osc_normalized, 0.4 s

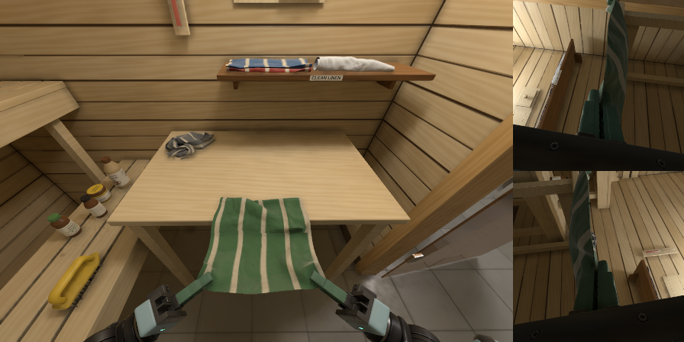R 341 -134 823, 59 80 9, -17 1 99, 2. L 339 111 824, 59 -81 9, 16 0 -99, 2. Base. Head 0 42. Camera 216 0 1262, 74 0 -67, 0 -100 0

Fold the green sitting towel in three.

[-0.017, 0.002, 0.021, -0.013, 0.042, 0.021, 1.00, -0.014, -0.001, 0.021, -0.003, 0.042, -0.020, 1.00, 0.000, 0.000, 0.000, 0.000, 0.000]
